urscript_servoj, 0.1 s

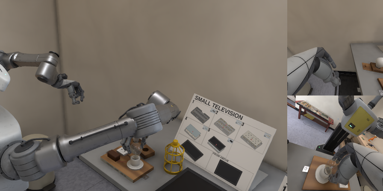R joints 101 52 -114 74 -34 94 42, 573 -196 111, -2 0 -100, -96 28 1, 45, tips 13 17 134, 26 79 135, 7 78 135, -11 47 60. L joints 70 76 -46 129 -114 81 -74, 544 186 188, 19 -42 -89, -89 -45 3, 5, tips 17 -35 122, 19 -66 124, 7 -47 80, -11 -43 71. Torso joints 642. Camera -245 -1097 1010, 61 64 -46, 74 -67 4
servoj([1.7609, 0.9022, -1.9921, 1.2898, -0.6012, 1.6325, 0.7360]) # right
rq_move(144) # right
set_thumb([0.013, 0.017, 0.134]) # right
set_index([0.026, 0.079, 0.135]) # right
set_middle([0.007, 0.078, 0.135]) # right
set_ring([-0.011, 0.047, 0.060]) # right
servoj([1.2289, 1.3223, -0.8110, 2.2438, -1.9922, 1.4210, -1.2888]) # left
rq_move(243) # left
set_thumb([0.017, -0.035, 0.122]) # left
set_index([0.019, -0.066, 0.124]) # left
set_middle([0.007, -0.047, 0.080]) # left
set_ring([-0.011, -0.043, 0.071]) # left
set_torso([0.642])

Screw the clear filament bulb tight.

servoj([1.7551, 0.9888, -2.0131, 1.3675, -0.4969, 1.4643, 0.9562]) # right
rq_move(177) # right
set_thumb([0.013, 0.034, 0.131]) # right
set_index([0.025, 0.072, 0.134]) # right
set_middle([0.006, 0.072, 0.133]) # right
servoj([1.2280, 1.3221, -0.8115, 2.2467, -1.9946, 1.4217, -1.2861]) # left
rq_move(244) # left
set_thumb([0.018, -0.036, 0.122]) # left
set_ring([-0.011, -0.044, 0.070]) # left
set_torso([0.643])
